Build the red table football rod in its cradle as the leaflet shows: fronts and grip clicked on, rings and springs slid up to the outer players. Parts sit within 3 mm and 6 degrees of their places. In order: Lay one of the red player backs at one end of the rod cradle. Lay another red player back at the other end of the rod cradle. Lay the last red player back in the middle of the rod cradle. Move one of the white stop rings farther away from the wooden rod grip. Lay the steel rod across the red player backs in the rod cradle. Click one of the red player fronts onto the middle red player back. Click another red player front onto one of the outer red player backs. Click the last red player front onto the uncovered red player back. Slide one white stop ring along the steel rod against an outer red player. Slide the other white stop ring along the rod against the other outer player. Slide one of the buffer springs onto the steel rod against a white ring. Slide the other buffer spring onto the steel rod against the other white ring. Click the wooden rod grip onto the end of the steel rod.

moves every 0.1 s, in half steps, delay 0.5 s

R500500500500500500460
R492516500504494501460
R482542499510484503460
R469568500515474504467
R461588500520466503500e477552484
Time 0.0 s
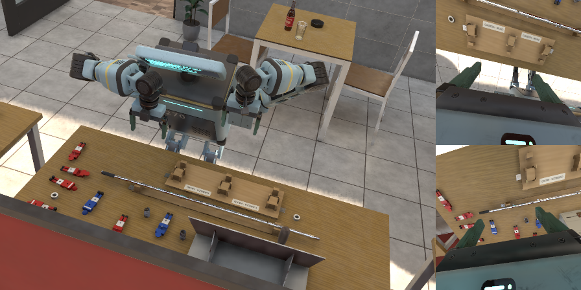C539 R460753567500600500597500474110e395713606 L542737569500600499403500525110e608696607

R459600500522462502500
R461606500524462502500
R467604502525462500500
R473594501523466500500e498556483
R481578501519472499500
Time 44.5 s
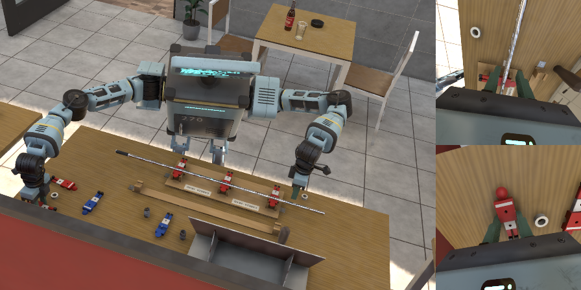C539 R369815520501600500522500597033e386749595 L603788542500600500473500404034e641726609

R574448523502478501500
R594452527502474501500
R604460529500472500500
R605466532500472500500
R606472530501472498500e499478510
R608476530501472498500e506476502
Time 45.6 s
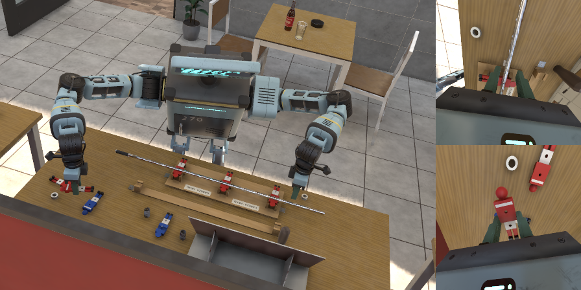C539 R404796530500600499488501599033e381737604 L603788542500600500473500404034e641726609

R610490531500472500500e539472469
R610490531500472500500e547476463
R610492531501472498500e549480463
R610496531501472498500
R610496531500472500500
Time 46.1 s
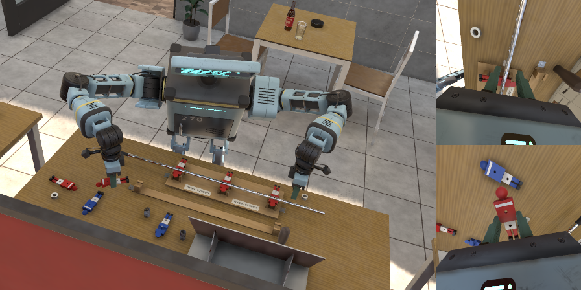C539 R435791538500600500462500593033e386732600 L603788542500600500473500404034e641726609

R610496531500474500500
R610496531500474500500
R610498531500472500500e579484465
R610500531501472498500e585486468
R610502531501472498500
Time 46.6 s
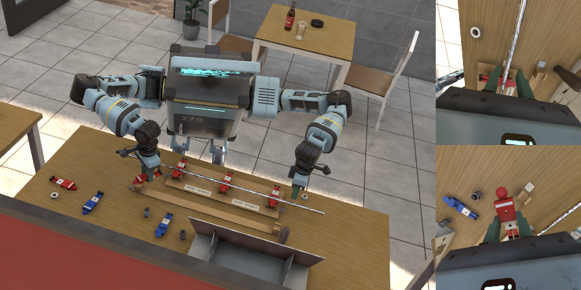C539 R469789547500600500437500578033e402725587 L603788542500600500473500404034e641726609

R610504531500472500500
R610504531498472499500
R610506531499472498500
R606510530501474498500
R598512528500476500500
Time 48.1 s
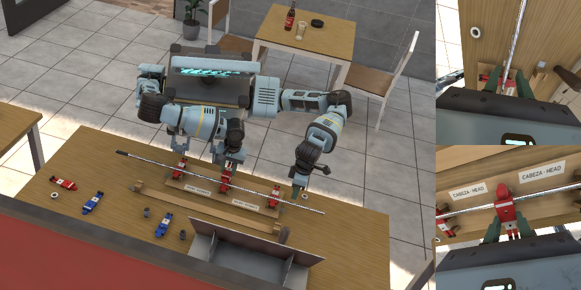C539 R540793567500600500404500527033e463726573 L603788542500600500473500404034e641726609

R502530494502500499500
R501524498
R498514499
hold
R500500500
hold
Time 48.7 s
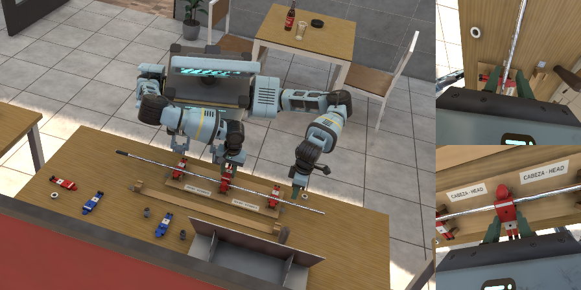C539 R540797566500600501404500527033e463730572 L603788542500600500473500404034e641726609

hold
R500502500
R500506500501502502500
R500510500
R502510501500500500500e506498502
R500508500
R500506500
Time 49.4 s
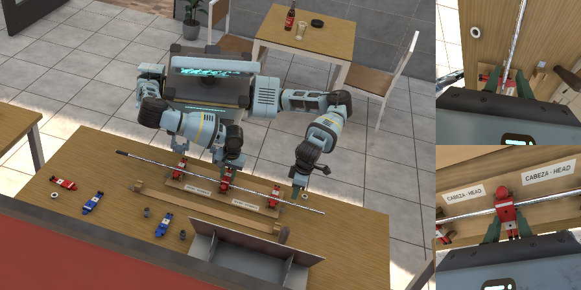C539 R540800566501600501404501527033e463731572 L603788542500600500473500404034e641726609

hold
R500502500
hold
hold
R500508500
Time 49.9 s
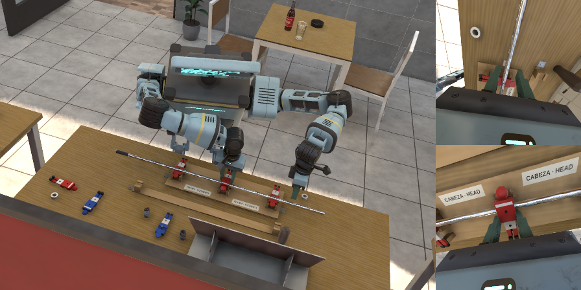C539 R540802566500600502404500527033e464731572 L603788542500600500473500404034e641726609

R501516498
R501522498
R500526500501500502500
R500530500
R500532500
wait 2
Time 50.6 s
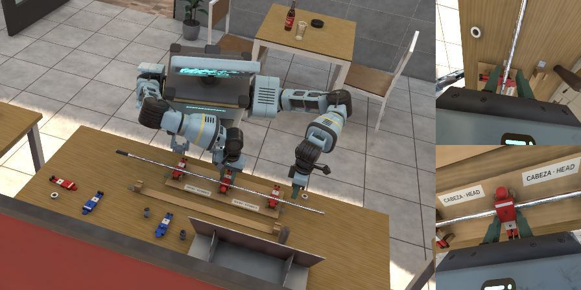C539 R540803566501600501404500527033e464731572 L603788542500600500473499404034e641726609

R500520500
R500510500
R500500500
R500492500
R500490500
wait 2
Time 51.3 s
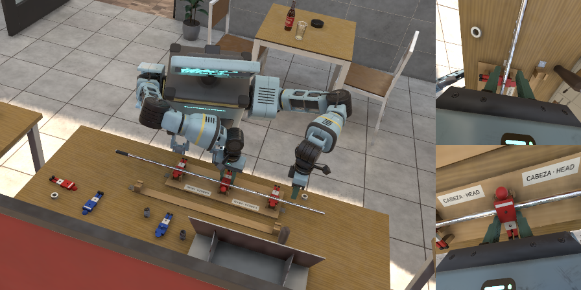C539 R540803566500600501404499527033e464731572 L603788542500600500473500404034e641726609

hold
R500502500
R500506500
hold
R500500500
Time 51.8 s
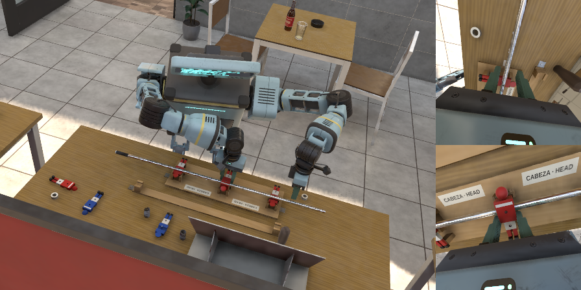C539 R540802566500600502404499527033e464731572 L603788542500600500473500404034e641726609

hold
hold
R500500500500500500523
hold
hold
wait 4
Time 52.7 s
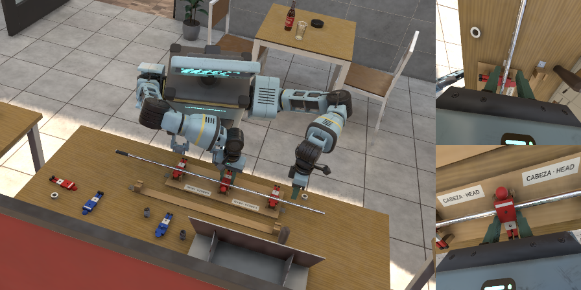C539 R540803566500600502404499527033e464731572 L603788542500600500473500404034e641726609

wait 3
R498474499500498500500
R493450494500492500500
R473448478500466500500
R449460464501436498500
R436472452501422498500
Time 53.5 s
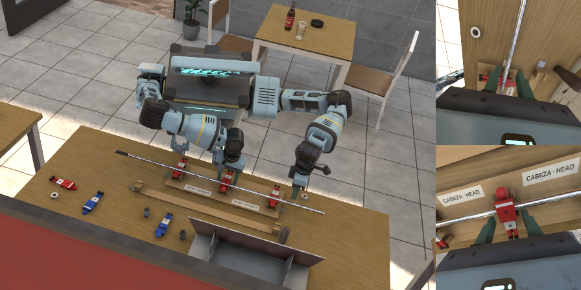C539 R540803566500600502404499527056e464731572 L603788542500600500473500404034e641726609

R431484449499418498500
R431492447499416498500
R429498446498416499500
R429504446498416499500e445516498
R431508449500416500500e448514501
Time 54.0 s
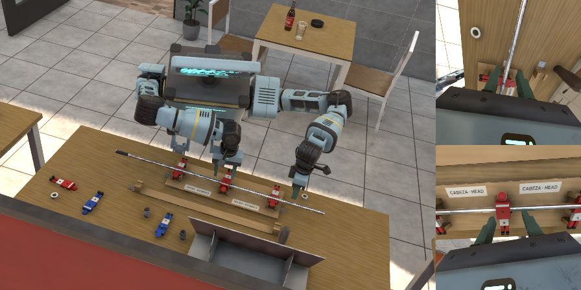C539 R532792560500600502400500494056e454729571 L603788542500600500473499404034e641726609

R431512449500416500500
R431518449498416499500
R436526452498418499500
R441530456498422499500
R455532466500438500500
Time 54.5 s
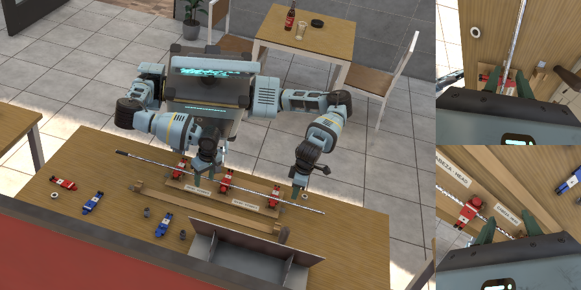C539 R513791546500600501434501424056e437734570 L603788542500600500473500404034e641726609

R471528478500454500500
R487516488498474499500
hold
R500500500
hold
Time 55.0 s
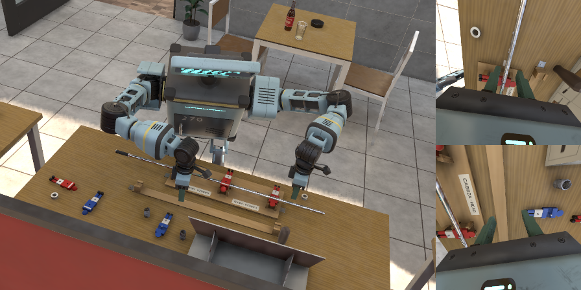C539 R495797533500600500504500400056e426742571 L603788542500600500473500404034e641726609

B500499499
B502497494
B504492485
B506485474
B508479464
B510474455
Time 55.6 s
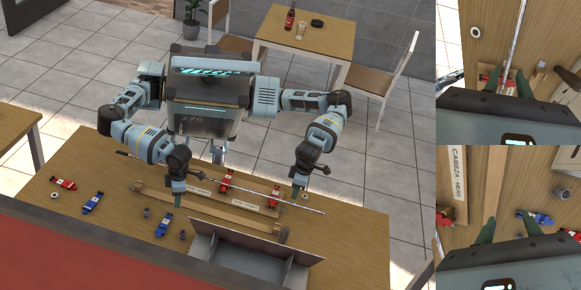C539 R492800531500600500520500402056e425744571 L603788542500600500473500404034e641726609

B512470448
B513467443
B513465440
B513465439
B513465439
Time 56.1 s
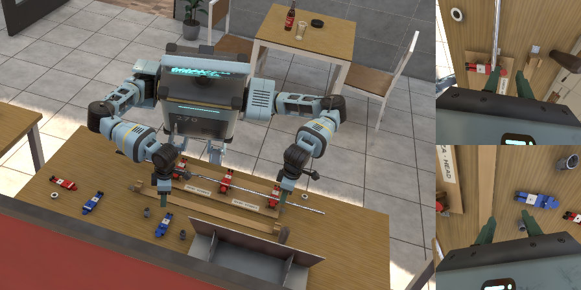C539 R476800530500600500513500401056e412744575 L588788533499600500466499406034e631726597

B512467442
B511469446
B511473452
B509478461
L502500499500500500500 B507483471
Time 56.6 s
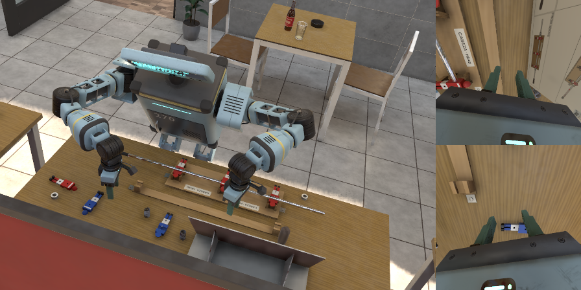C539 R423800537500600500488500401056e368744598 L532788512500600500445500417034e585726562

B504489481
B502495491
hold
hold
hold
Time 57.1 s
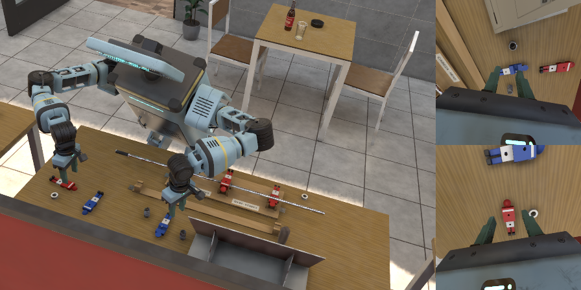C539 R387800549501600500471500404056e347744616 L490788506500600500431500428034e556726548

hold
hold
hold
hold
L490506481500520500522
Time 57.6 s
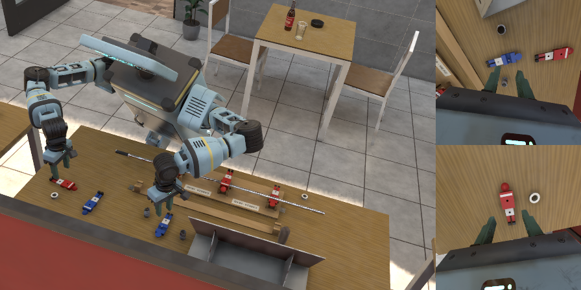C539 R381800552500600500468500405056e343744621 L482788506500600500429500430034e549725545

L480514460500544500500
L469520442500560500500
L466522431500568500500
L465522427500574500500
L465524429500574500500
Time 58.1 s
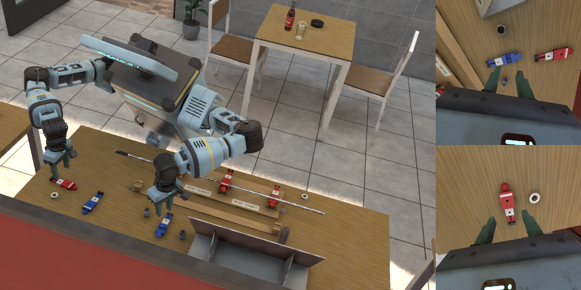C539 R380800552500600500468500405056e342744621 L481788504500600500424500435034e547726544

L466528433498572501500
L470530441498566501500e442536477
L479526455500552500500e451536481
L485522469500538500500
L492512483498520499500
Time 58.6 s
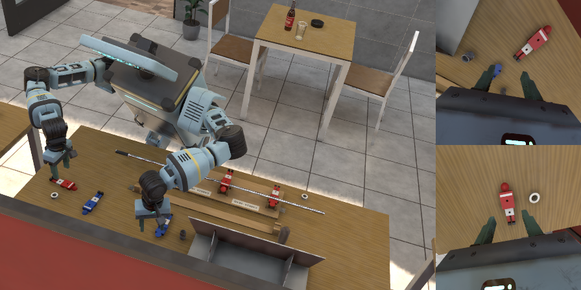C539 R380800552500600500468500405056e342744621 L472794486500600501400500493056e530729536

hold
hold
hold
R501522498500504500500 L495518497
R501546498500506500500 L489538493500498500500
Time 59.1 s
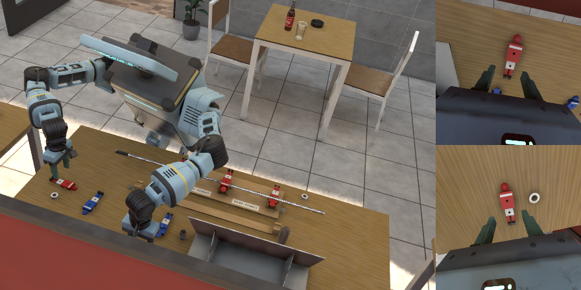C539 R380800552500600500468500405056e342744621 L466800476500600501407500536056e518737532

R501556498502506501500 L489548493
R501552498 L493544494
R500544500500502500500 L497538497
R500534500 L500528500
R500518500 L499516502
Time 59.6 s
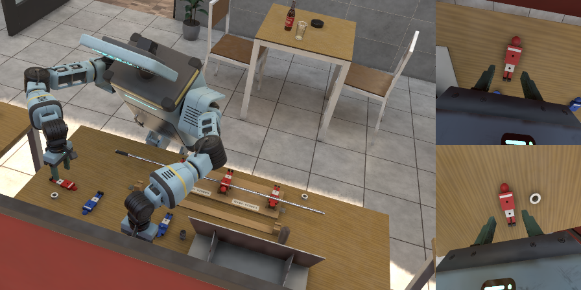C539 R381803552500600500466500406056e342745620 L465803475500600500406500535056e517737532

hold
hold
hold
hold
R500500500500500500460 L500500500499498502460
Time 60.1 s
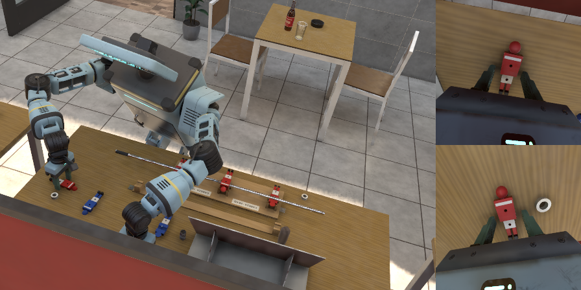C539 R381815552500600500464500407056e343752619 L464813474500600500406500535056e514743531

R500500500500500500460 L500500500499498502460
R500500500500500500460 L500500500500500500460
R500500500500500500466 L500500500500502500461
hold
hold
hold
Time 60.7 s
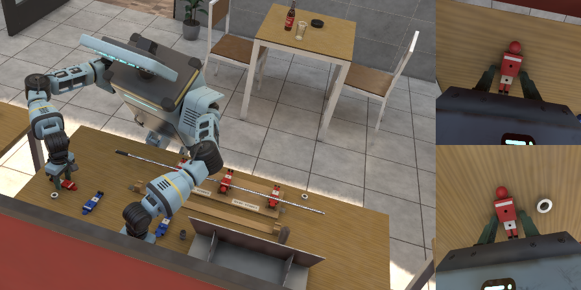C539 R381815552500600500464500407040e343752619 L464813474499600500406500534046e514742531

hold
R500482500500502500500 L503476503
R504464501500504500500 L510454509
R519456505500518500500 L531452531500498500500
R539456510500534500500 L552462553
R556456515500546500500 L568468565500496500500e602474529
R568462518500554500500 L573472571e605488533
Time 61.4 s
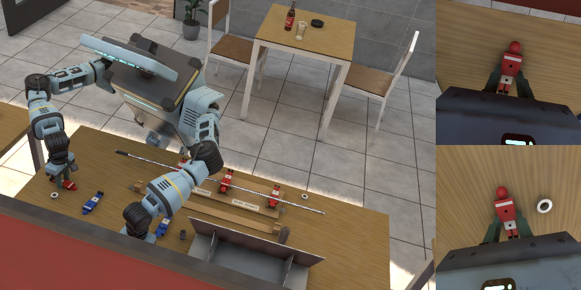C539 R381815552500600500464500407033e343752619 L464813474499600500406499535033e515742531

R576468518500558500500 L575476575502498499500e602496539
R576472518500558500500 L574480575502498499500e596504544
R577478520502560501500 L575486575502496501500
R578480518502560501500e537474479 L576484573
R580484519500560500500e541472478 L576486573501498498500
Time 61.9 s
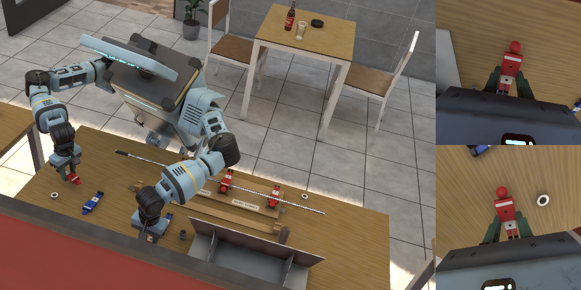C539 R388804554500600500443500418033e344746618 L474802484500600499406500533033e532734535

R579486521500560500500 L578488574
R575486520500556500500 L576488573502496499500
R570488516500552500500 L576490573
R562492516501546498500 L576492573501498498500
R550496513501538498500 L576494573501496498500
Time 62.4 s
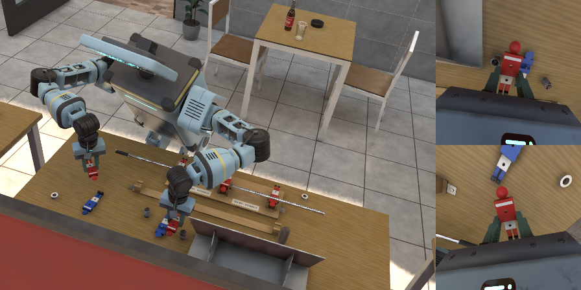C539 R409797559500600500408500461033e353739612 L495797504499600499405499531033e560737548

R537498510500528500500 L568494565e531582564
R528498505500520500500 L560496557e525562562
R514498502500512500500 L547498543502498499500e515540547
R504500501 L534498529e510520534
L517498515e509504521
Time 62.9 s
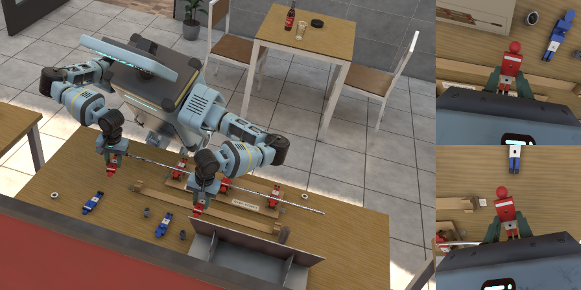C539 R429794564500600500401500511033e365733606 L517794524500600499404500528033e580756566

hold
hold
hold
hold
B497503500
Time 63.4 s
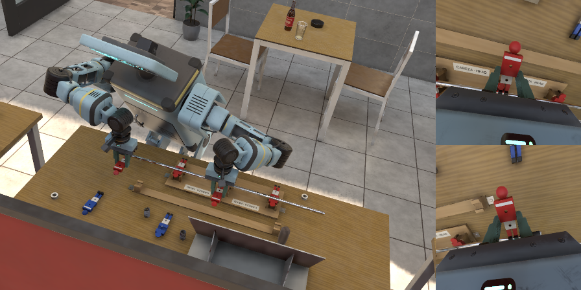C539 R436794565500600500404500527033e369731605 L531793539500600500404500526033e587772582

B491509500
L504500501 B485515500
B480521500
B475526499
B471529499
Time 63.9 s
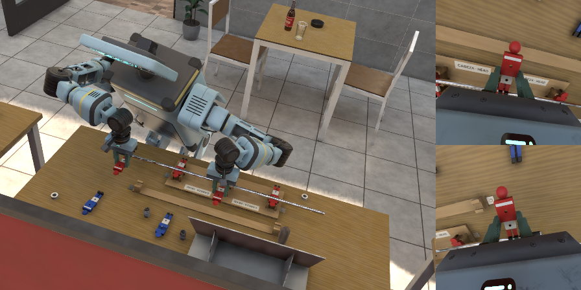C539 R436794565500600500404500527033e370731605 L532793539500600500404500526033e587771582

B468532500
B467534500
B467534499
B467533499
B468532500
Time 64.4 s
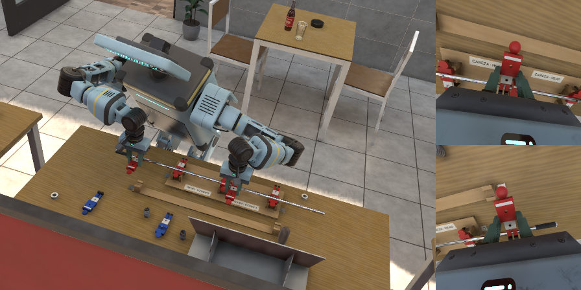C539 R450794569500600500404500527033e381731608 L546793542500600501404500527033e599771585

B471529500
B475525499
B480520499
L496500499 B486515500
B492509500
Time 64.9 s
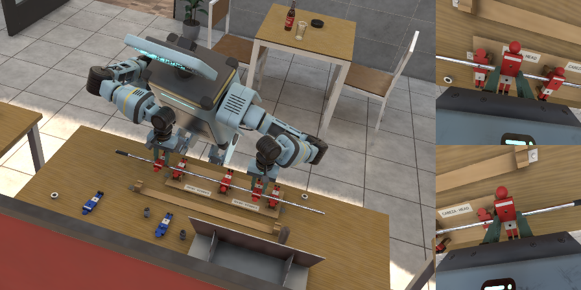C539 R478794576500600500404500527033e411731616 L574793549500600500404500527033e629771592

B497504500
hold
hold
hold
hold
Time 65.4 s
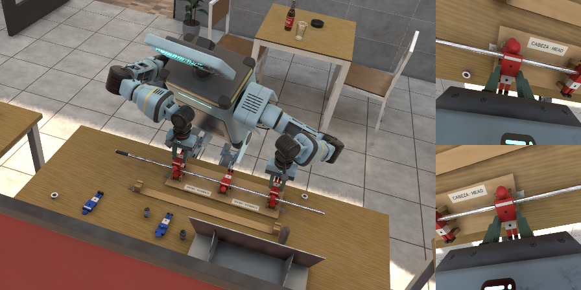C539 R492794579500600500404500528033e425731619 L588793552500600500404500527033e643772595

hold
hold
R500502500 L500502500
R500514500500498500500 L501510498
R500524500 L501520496e502500507
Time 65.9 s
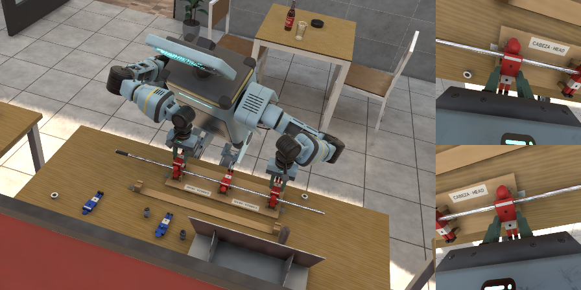C539 R491794579500600500404500528033e425731619 L587793552500600500404500527033e643772595

R500526500500498500500 L501522498498500499500e505496512
R500520500 L500516500e504496509
R500510500 L500508500e504498507
hold
hold
R500500500
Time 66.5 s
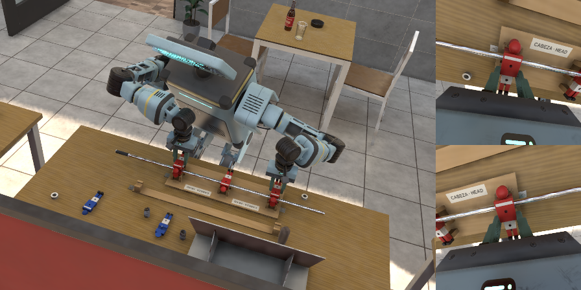C539 R492797579500600500404500527033e425733619 L588796552500600501404500527033e643772596

L500500500
R500504500 L498504499
R502508501 L498508499499498502500e504494507
R502510501 L500510500e502492507
R500510500 L500510500e503494505
R500510500 L500508500e503496505
R500508500 L500508500
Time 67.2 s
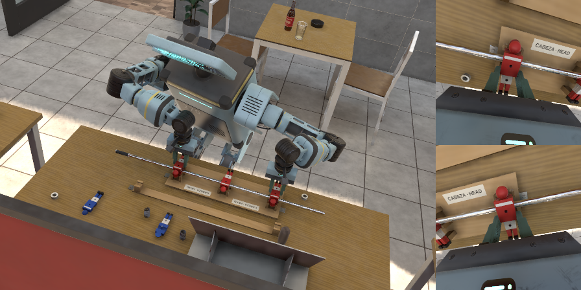C539 R492799579500600500403500526033e425734618 L588798552501600500404501527033e644771598

hold
hold
hold
hold
R500508500 L500508500
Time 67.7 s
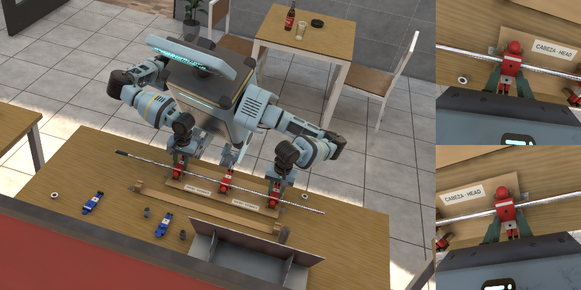C539 R492802579500600500403500526033e425736618 L587801552500600499403500526033e645770599

R500516500 L500516500
R500522500 L500522500
R500526500502500501500 L498528499
R500530500 L498530499502500501500
R500532500 L498532501
R500532500
R500530500 L499528502
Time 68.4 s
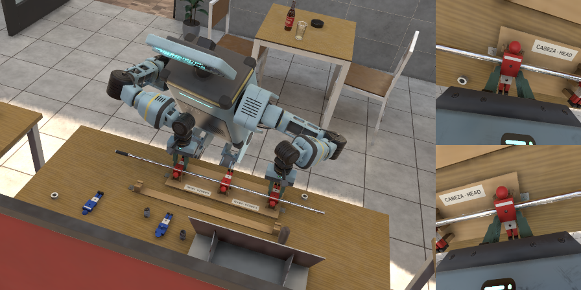C539 R492802579500600499403500526033e425736618 L588801552500600499403500526033e645770599

R500520500 L500520500
R500510500 L499510502
R500502500 L500500500
R500494500 L498492499
R500492500
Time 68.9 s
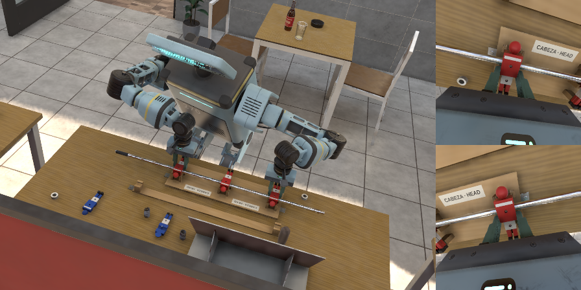C539 R492803579500600498404500526033e425736618 L588801552500600497403500526033e645770600

L499494502
hold
hold
R500502500 L500502500
R500506500 L500506500
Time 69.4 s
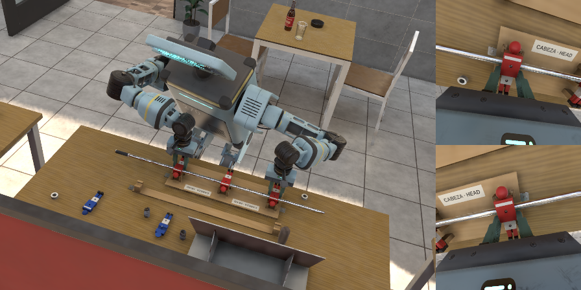C539 R492802579500600500404500526033e425736618 L587801551500600500403500526033e644770599

hold
hold
R500500500500500500523 L498500499500500500523
hold
hold
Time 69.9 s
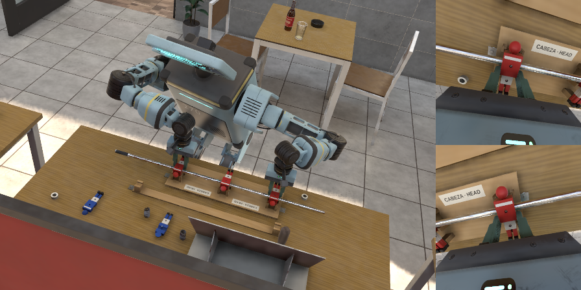C539 R492803579500600500404500526033e425736618 L587801552500600499403500526033e645770599

hold
hold
hold
R498476499500500500492 L502482501500500500492
R490452497 L504464501499496502500
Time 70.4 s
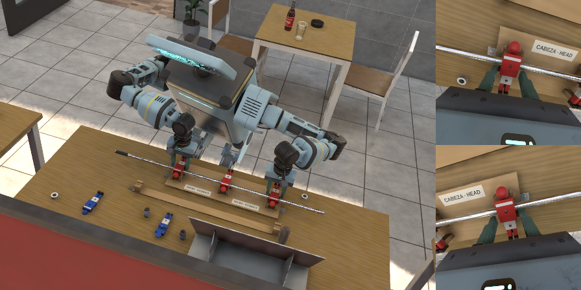C539 R492803579500600499404500526055e425736618 L587801552500600499403500526054e645770599

R461452484493504504500 L510466503497478505500e505502512
R428464469487506509500 L517478506495460511500e510506534
R407476461485508511500 L524490510494450515500e518502558
R398484457483508510500 L529500509495444517500e521498572
R396490456483508510500 L530504510495440519500e512508571
R396490456483510510500 L529502509496442522500
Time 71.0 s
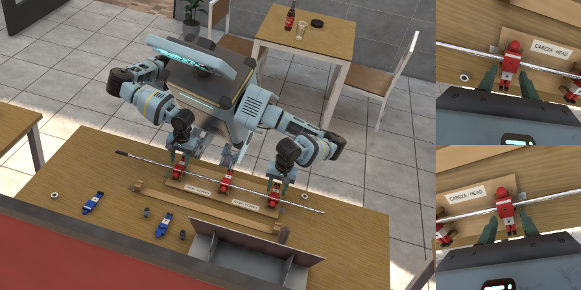C539 R490796578499600499404500527048e425734619 L588796552498600498403499523048e644770598

R398494457483510510500 L527502509498444522500
R396496456481508510500e463498530 L527504509500442523500
R396498456481508510500e465498530 L529504509502442523500
R396498456481508510500 L528502511504444526500
R396502456481508510500 L528502511505446528500
